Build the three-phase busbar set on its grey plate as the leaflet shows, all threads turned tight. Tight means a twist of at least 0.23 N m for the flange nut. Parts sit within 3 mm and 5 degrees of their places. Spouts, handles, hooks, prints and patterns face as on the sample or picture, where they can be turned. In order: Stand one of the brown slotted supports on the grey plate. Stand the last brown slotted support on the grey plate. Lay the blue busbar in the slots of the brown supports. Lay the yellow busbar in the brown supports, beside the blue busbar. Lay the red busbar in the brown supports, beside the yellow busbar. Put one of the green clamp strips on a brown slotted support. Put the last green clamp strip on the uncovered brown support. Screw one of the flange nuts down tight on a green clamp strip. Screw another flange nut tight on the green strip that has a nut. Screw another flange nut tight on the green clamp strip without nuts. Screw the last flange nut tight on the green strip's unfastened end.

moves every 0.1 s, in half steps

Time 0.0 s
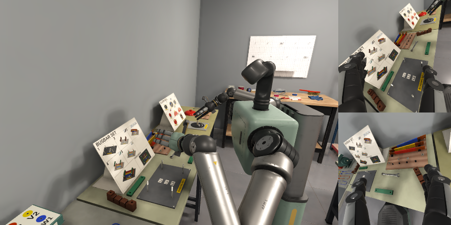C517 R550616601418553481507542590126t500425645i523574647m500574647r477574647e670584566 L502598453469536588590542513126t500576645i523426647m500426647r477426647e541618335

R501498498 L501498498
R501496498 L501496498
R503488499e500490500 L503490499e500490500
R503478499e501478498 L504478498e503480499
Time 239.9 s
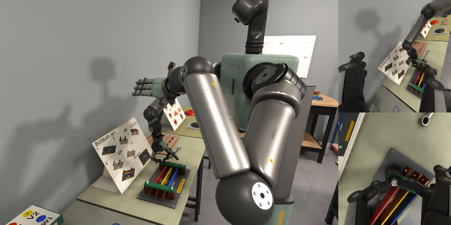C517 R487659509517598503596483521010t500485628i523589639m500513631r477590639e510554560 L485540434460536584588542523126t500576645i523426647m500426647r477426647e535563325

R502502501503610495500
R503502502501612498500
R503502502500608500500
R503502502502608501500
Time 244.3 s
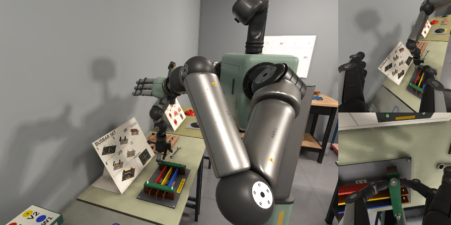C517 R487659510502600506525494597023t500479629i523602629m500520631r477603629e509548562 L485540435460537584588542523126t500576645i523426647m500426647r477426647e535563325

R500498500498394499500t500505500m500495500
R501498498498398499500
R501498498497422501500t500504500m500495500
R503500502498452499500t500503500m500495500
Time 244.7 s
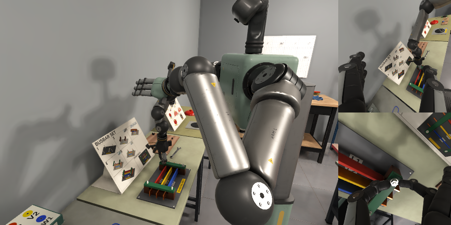C517 R487659509498600505461494592014t500483629i523602629m500515631r477603629e509545562 L485540434460536584588542523126t500576645i523426647m500426647r477426647e535563325

R503498502500476500500t500503500m500495500
R502498501t500501500
Rt500501498i500499501m500498498r500499501
Rt500501498i500496504m500496497r500495504
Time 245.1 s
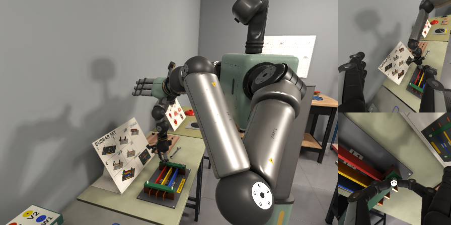C517 R487659510497600506455494589011t500483629i523602630m500512631r477602629e509545563 L485540434460537584588542523126t500576645i523426647m500426647r477426647e535563325

R502500501500504500500i500494505r500494505
R503498499500516500500t500505498i500494505m500494497r500494505
R503498499500536500500t500505498i500495504m500493497r500494505
R504498498502568501500i500494504r500494505
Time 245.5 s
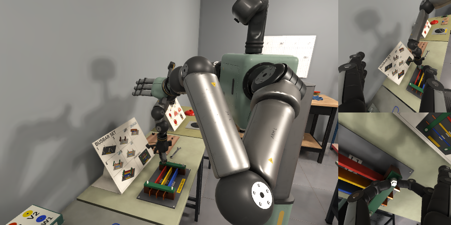C517 R487659510499600506474494596009t500484629i523596635m500511630r477595635e509546563 L485540435460537584588542523126t500576645i523426647m500426647r477426647e535563325

R503498499502594501500i500494504m500495498r500494504
R503500499502604501500t500503498i500496502r500498501
R503500499502608501500i500498501r500502499e504516498
R503500499505610499500r500500499
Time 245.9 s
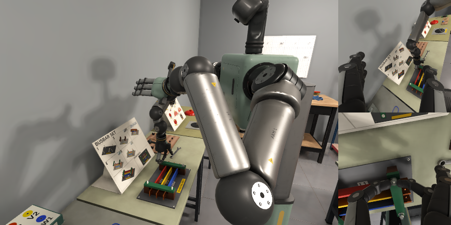C517 R487659510503600505549494587009t500484629i523590638m500511630r477593637e510549563 L485540435460537584588542523126t500576645i523426647m500426647r477426647e535563325

R501500498508610493500
R501500498511610488500
R500500500511608485500
R500500500507608488500e504512498
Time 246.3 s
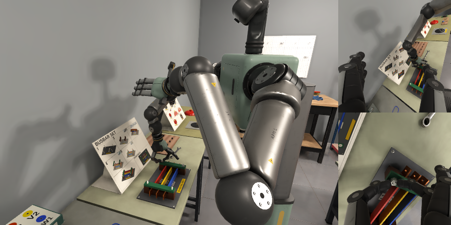C517 R487659509517599503596483522010t500484628i523590638m500512630r477591638e510553560 L485540434460536584588542523126t500576645i523426647m500426647r477426647e535563325

R502500501504610493500
R503500502501608498500
R503500502502608501500
R505500503503608502500
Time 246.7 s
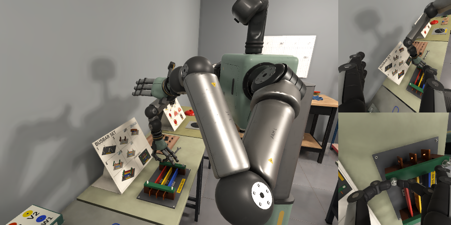C517 R487659509515598490582482446010t500484629i523590638m500512630r477591638e516555566 L485540435460537584588542523126t500576645i523426647m500426647r477426647e535563325

R505502503505608503500
R505502503512610507500i500501500r500501500e530506524
R506502501518610508500
R504500500516610505500
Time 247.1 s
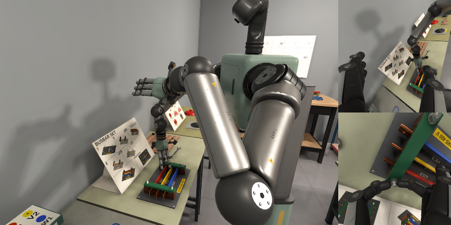C517 R487659509502600491517491402009t500484629i523592638m500511630r477592637e523557571 L485540434460536584588542523126t500576645i523426647m500426647r477426647e535563325

R504500500511610502500
R504500500507610500500
R504500500504608500500
R506500501503610499500t500504498i500499500m500494498r500497502e505510499
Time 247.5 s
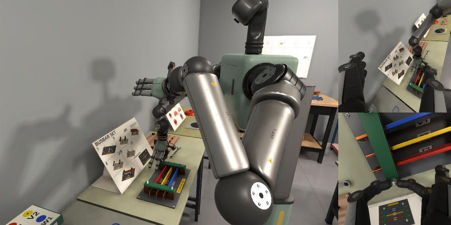C517 R486659509496600495439494421009t500484629i523591638m500511630r477592637e525561571 L485540435460537584588542523126t500576645i523426647m500426647r477426647e535563325

R506500501502608501500t500505498i500498501m500493497r500496503
R506500501502608501500i500497502r500494503
R506500501503608499500t500505497i500495503m500491496r500495503
R506500501503608499500t500506496i500494503m500490495r500496502
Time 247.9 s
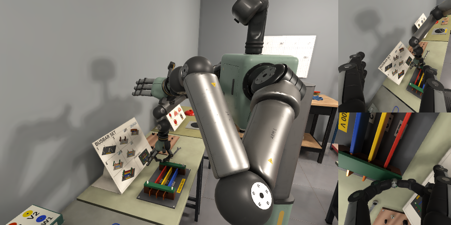C517 R486659509494600499401494490009t500485629i523588640m500512630r477586641e527564570 L485540435460537584588542523126t500576645i523426647m500426647r477426647e535563325

R506500501503604499500t500504497i500497502m500492496r500497502e496514486
R507500500502580501500t500501499i500502499m500497499r500501500
R507500500502548501500t500499500i500504498m500500501r500502499
R507500500500508500500i500503498m500501500
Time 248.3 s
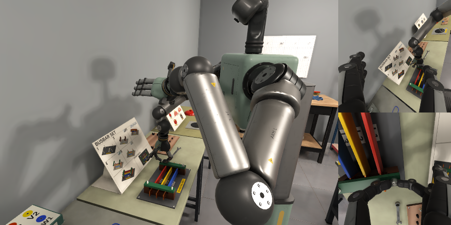C517 R486659510494600502408494539010t500484629i523588640m500513630r477586641e526566568 L485540435460537584588542523126t500576645i523426647m500426647r477426647e535563325

R507498500500472500500t500498500m500501500
R505498499500434500500m500501500
R503500499498404499500t500496500m500502500
R503500499498394499500t500495500i500505497m500505500r500505497
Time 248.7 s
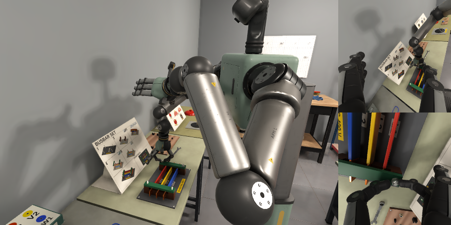C517 R487659510494600499401494487015t500482629i523589639m500515630r477587641e527565570 L485540435460537584588542523126t500576645i523426647m500426647r477426647e535563325

R501500498497394501500i500509494m500506500r500510493e493480508
R501498498497392501500i500510492m500505500r500512491
R500498500497392501500t500499500i500508493m500502500r500510492
R502498501500392500500i500506495r500507494
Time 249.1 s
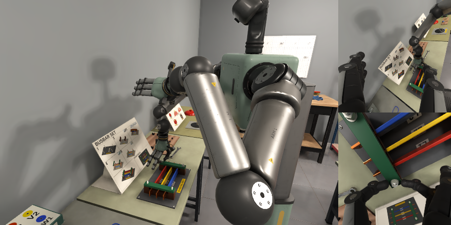C517 R487659509496600495441494420024t500479629i523599632m500521630r477599632e526561571 L485540435460537584588542523126t500576645i523426647m500426647r477426647e535563325

R500498500499392502500m500499500
R503498499496394500500r500503498
R502498501493394500500
R502498501488392497500e485482498
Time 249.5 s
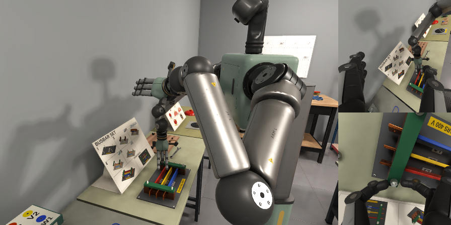C517 R487659509502600491516491402023t500479629i523602630m500520630r477603629e524559571 L485540435460537584588542523126t500576645i523426647m500426647r477426647e535563325

R499498502482392494500
R500498500483392493500
R503500499490394494500
R501500498495392497500
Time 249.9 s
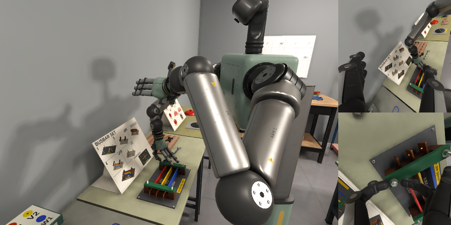C517 R487659509515598489581481445023t500479629i523602630m500520630r477603629e519556568 L485540435460537584588542523126t500576645i523426647m500426647r477426647e535563325

R501498498498392499500i500500499
R503498499500394500500e453488457
R503498499499392502500i500501499
R503498499498394508500
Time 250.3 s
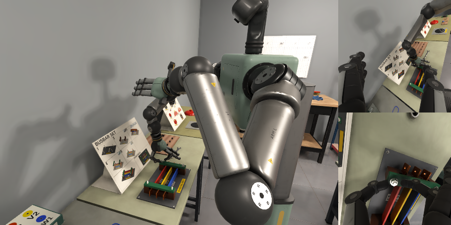C517 R487659509517598503596482520023t500479629i523603629m500520630r477603629e510554561 L485540434460537584588542523126t500576645i523426647m500426647r477426647e535563325

R504498500495394513500
R504500500489392515500
R503500502489394512500
R502498504492394507500e499480509
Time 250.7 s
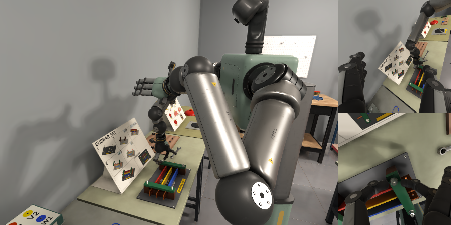C517 R487659509503600506553493584023t500479629i523603629m500520630r477603629e510551562 L485540435460536584588542523126t500576645i523426647m500426647r477426647e535563325

R502498501495394501500t500501500m500499500
R500498500498392499500t500505500m500495500
R500500500500396500500
R500498500500420500500m500495500
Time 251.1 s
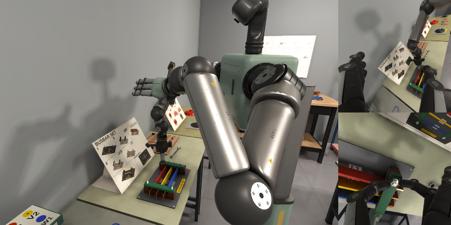C517 R487660509499600506480494598015t500483629i523603629m500516630r477603629e509547562 L485540434460537584588542523126t500576645i523426647m500426647r477426647e535563325

R502498501498450499500t500503500m500495500
R504498500498476499500t500503500m500495500
Rt500500499i500499501m500498499
Rt500503498i500495504m500494497r500498502
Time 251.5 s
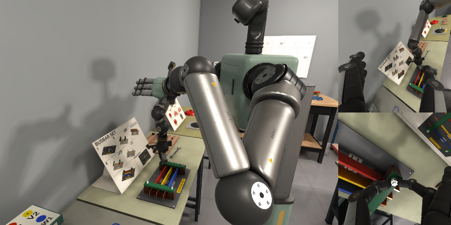C517 R487659510498600506464494593011t500484629i523603629m500513631r477603629e509546563 L485540435460537584588542523126t500576645i523426647m500426647r477426647e535563325

Rt500505496i500494505m500490494r500494505
R503498499500504500500t500506496i500494505r500492506
R503498499501516503500t500507496i500494505m500489494r500493506
R504498500501534503500i500494505r500494505
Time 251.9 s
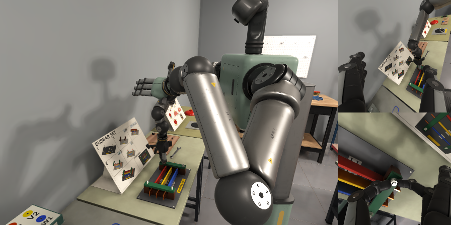C517 R487659510498600506472494596011t500484629i523596635m500513630r477595635e509546563 L485540435460537584588542523126t500576645i523426647m500426647r477426647e535563325

R504498500500564500500i500493505r500493505
R504498500500594500500i500493504e502510497
R504498500502606501500i500493504
R504498500503608499500i500493504r500496502
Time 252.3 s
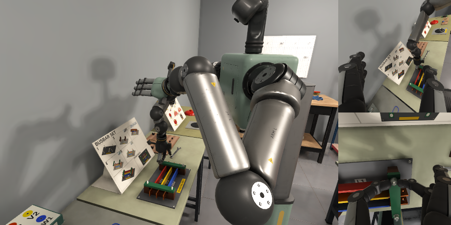C517 R487659510502600506538494592010t500484629i523587640m500513631r477588640e510548563 L485540434460537584588542523126t500576645i523426647m500426647r477426647e535563325

R503498499506610497500i500493504r500496503
R503498499509610492500i500493504m500489494r500495503
R503498499510606487500
R502500501509606484500t500505498m500494498r500502499
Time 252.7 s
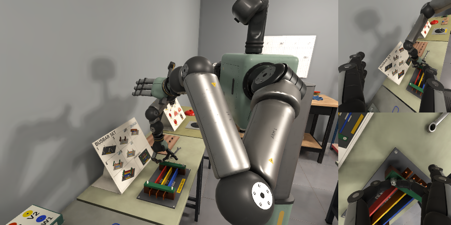C517 R487659509514599505592485536009t500484629i523580644m500511630r477583643e510553561 L485540434460537584588542523126t500576645i523426647m500426647r477426647e535563325

R502500501506608490500t500503498i500503498m500497499e507510504
R503500502503610495500i500507496r500505496
R505502503500606500500i500508495r500508495
R505502503502606501500i500507496r500507495
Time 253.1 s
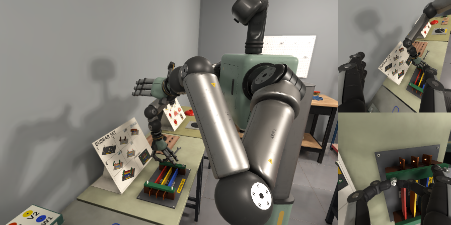C517 R487659509517598492589482458009t500484629i523586641m500511630r477589640e514555565 L485540434460536584588542523126t500576645i523426647m500426647r477426647e535563325

R505502503503608502500
R505502503506608506500i500504498r500506495
R508502502514608508500
R508502502518608508500e515510506
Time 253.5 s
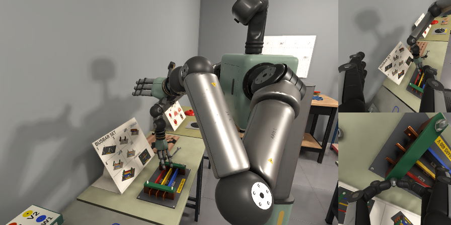C517 R487659509504599489531489406009t500484629i523591638m500511629r477592638e523558571 L485540435460537584588542523126t500576645i523426647m500426647r477426647e535563325

R506500501514606504500e507510500
R506500501509608501500
R506500501504608500500
R506500501503608502500
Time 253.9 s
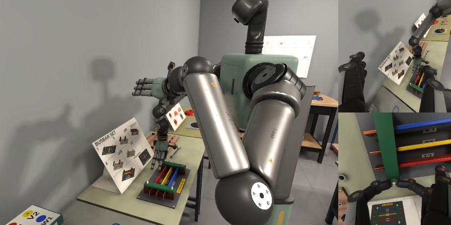C517 R487659509497600494454494412010t500484629i523591638m500512630r477591638e525560571 L485540434460536584588542523126t500576645i523426647m500426647r477426647e535563325

R503500502502608501500e505510499
R503500502502608501500t500504497i500499500m500495498r500504497
R502500504502608501500i500498501m500493497r500503498
R504500505502608501500t500505498i500497502m500492497r500502499
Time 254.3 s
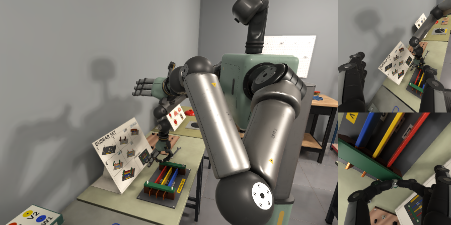C517 R487659509494600498404493472010t500485628i523590639m500513630r477592638e527563571 L485540434460536584588542523126t500576645i523426647m500426647r477426647e535563325

R504502505502608501500i500494503m500490496
R505502503503604499500t500503499i500496502m500492497r500499501
R505502503503580499500t500499500i500500499m500497499r500499500e493510489
R507502504502546501500i500504498m500500499
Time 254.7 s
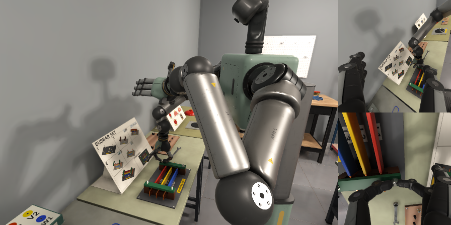C517 R486659509494600502407494537009t500486628i523586640m500513630r477591638e526566568 L485540434460536584588542523126t500576645i523426647m500426647r477426647e535563325

R506500501500508500500t500498500i500504498m500501500
R506500501500474500500t500498500m500501500
R504500500499436502500t500497500m500501500
R503500499497408501500t500496500m500503500r500505497
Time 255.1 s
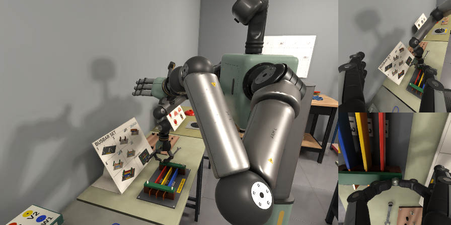C517 R487659510493600501401493509014t500484628i523590639m500516630r477587641e527566569 L485540435460537584588542523126t500576645i523426647m500426647r477426647e535563325

R501498498498396499500t500495500i500504497m500505500r500508494
R501498498500396500500t500496501i500508494m500505500r500507495
R501498498499394502500t500497501i500510493m500504500r500511492e493482505
R498498499497394501500i500508494m500501500r500510492
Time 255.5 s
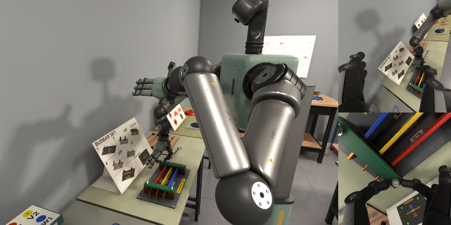C517 R487659509495600496423494436023t500480628i523598633m500521630r477594637e526562571 L485540435460537584588542523126t500576645i523426647m500426647r477426647e535563325

R500498500498394499500i500506495r500507494
R502498501498396499500
R502498501497396501500i500504496m500499500r500504497
R500498500495396501500i500503498
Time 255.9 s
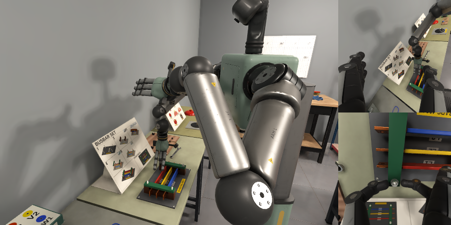C517 R487659509499600493490493401023t500479628i523599632m500520630r477596635e525560571 L485540435460537584588542523126t500576645i523426647m500426647r477426647e535563325

R503500499489396498500r500504497e487482499
R502500501484394495500i500504496r500504497
R499498502483396493500i500502498r500504496
R500498500488396493500
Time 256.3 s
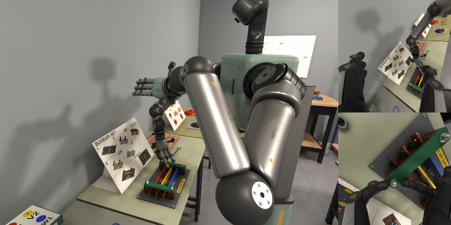C517 R487659509511599487563483424022t500479628i523602629m500520630r477599632e522556570 L485540435460537584588542523126t500576645i523426647m500426647r477426647e535563325

R501500498493394496500t500499501r500504496
R502500497497396498500r500503498
R502498497498396499500
R503498499500394500500r500504496e457488459
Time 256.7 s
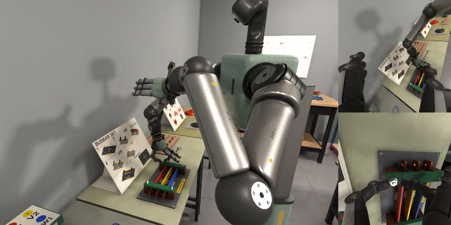C517 R487659509518598498598481491023t500479628i523603629m500520630r477601631e513555563 L485540435460537584588542523126t500576645i523426647m500426647r477426647e535563325

R503498499500396504500t500499501r500502498
R503500499497396510500
R503500502492396514500
R505500503489396515500
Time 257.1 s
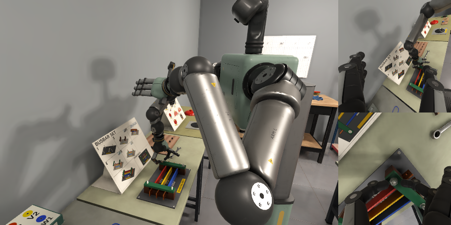C517 R487660509508599506576490564023t500479629i523603629m500520630r477602629e510552561 L485540434460536584588542523126t500576645i523426647m500426647r477426647e535563325

R503500502490396510500
R502498501494396503500t500502500m500499500e495480504
R500498500497398501500t500505500m500496501
R498498499500400500500
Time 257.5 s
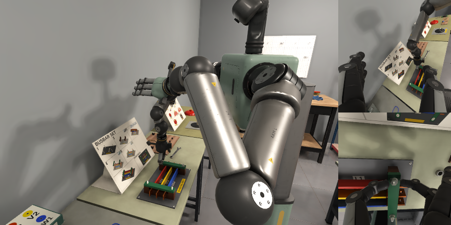C517 R487660510500600506510494599019t500481629i523603629m500518631r477602629e510548563 L485540435460537584588542523126t500576645i523426647m500426647r477426647e535563325

R502500501500422500500t500504500m500495500
R503498499498450499500t500503500m500495500
R503498502500476500500t500503500m500495500
Rt500503500m500496500
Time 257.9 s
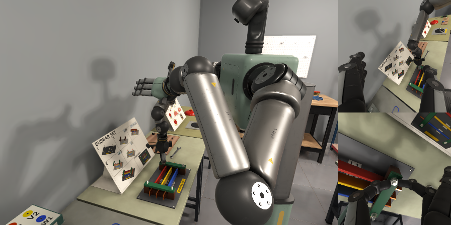C517 R487660510498600506478493597011t500484629i523603629m500513631r477602629e509547563 L485540435460536584588542523126t500576645i523426647m500426647r477426647e535563325

Rt500500499m500498499
Rt500502497i500497503m500495496r500497503
Rt500504496i500494505m500491494r500494505
Rt500506496m500490494
R501498498500508500500t500507496i500494505m500489494r500494505
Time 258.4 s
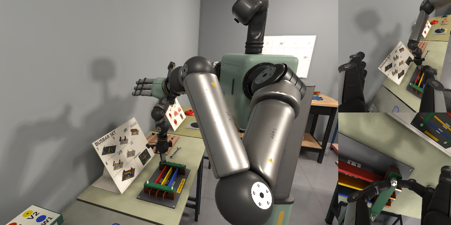C517 R487660510498600506478493597010t500484629i523598633m500512630r477598633e509547563 L485540435460537584588542523126t500576645i523426647m500426647r477426647e535563325

R501496498498524499500i500494505r500494505
R499496497497550501500t500507497i500493505r500493505
R499498497500578500500i500493505r500493505
R499498497502598501500e500512496
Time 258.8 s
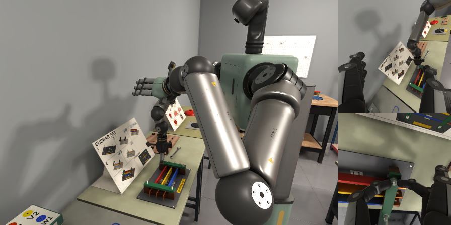C517 R487660510501600505514495599010t500484629i523591639m500512631r477591639e510549563 L485540435460537584588542523126t500576645i523426647m500426647r477426647e535563325

R499498497503604499500i500495503r500495503
R499498497506606497500
R498498499510608490500
R498498499511606485500i500496502m500488493r500497502
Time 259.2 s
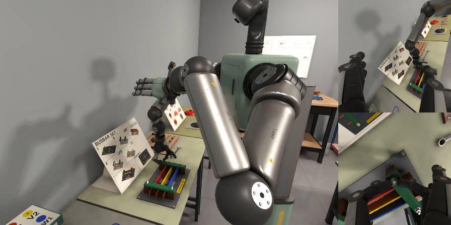C517 R487660509509599505579490560010t500485629i523586641m500513631r477586641e510552561 L485540435460537584588542523126t500576645i523426647m500426647r477426647e535563325

R500498500508604486500
R502498501506604490500
R502500501503604495500t500504498i500497501m500491495r500499500e520508518
R502502504501604498500t500502498i500499500m500496498r500503498
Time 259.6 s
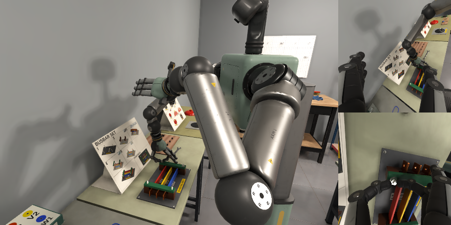C517 R487659509518598497598482488009t500485629i523583643m500511630r477584643e512555562 L485540434460536584588542523126t500576645i523426647m500426647r477426647e535563325

R503502502501606498500i500503498r500505497
R505502503503606499500i500507496r500504497
R505502503507606504500i500507496m500496499r500504497
R507502504513606505500i500506497r500503497
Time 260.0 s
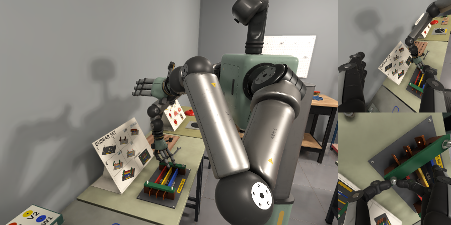C517 R486659509510599486560483422009t500484629i523587640m500511629r477588640e521557570 L485540434460537584588542523126t500576645i523426647m500426647r477426647e535563325

R508502502518604506500r500503498e517510507
R508502502517606503500i500502499e507510500
R509502501511604502500
R509502501505604499500i500501499m500498500
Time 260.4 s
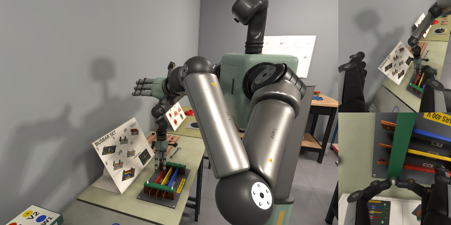C517 R486659509498600493486493401009t500483629i523591638m500510629r477591638e524559571 L485540434460537584588542523126t500576645i523426647m500426647r477426647e535563325

R509502501501602498500
R509500501501604498500
R509500501503604499500e505514496
R508500498503604499500e500512493
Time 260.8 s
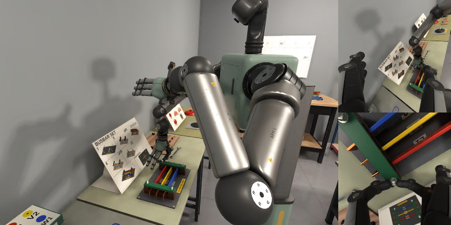C517 R486660510495600496421493439009t500484629i523592638m500511630r477591638e526562571 L485540435460537584588542523126t500576645i523426647m500426647r477426647e535563325

R508500498503604499500
R509500496500604500500
R507500495500604500500
R507500495501588498500t500502499m500498500
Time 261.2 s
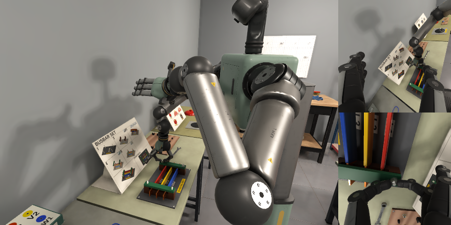C517 R486660510493600500401494514009t500485629i523592638m500511630r477591638e527566570 L485540435460537584588542523126t500576645i523426647m500426647r477426647e535563325

R507500495503562499500t500499500m500499500
Rm500501500
R506498494500490500500t500498500
R505498496498452499500t500498500m500501500e495488504
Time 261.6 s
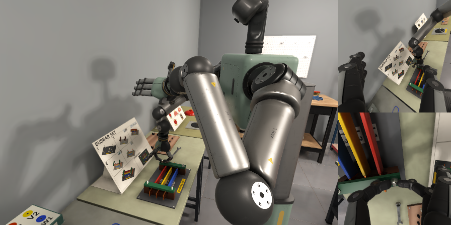C517 R486660510494600502407494537012t500484629i523592638m500513630r477591638e527567568 L485540435460537584588542523126t500576645i523426647m500426647r477426647e535563325

R504498498498420499500t500498500
R503498499497402501500t500495500m500504500r500501500
R502500501499396502500i500505496m500506500r500506496
R502500501499396502500i500508494m500506500r500508494
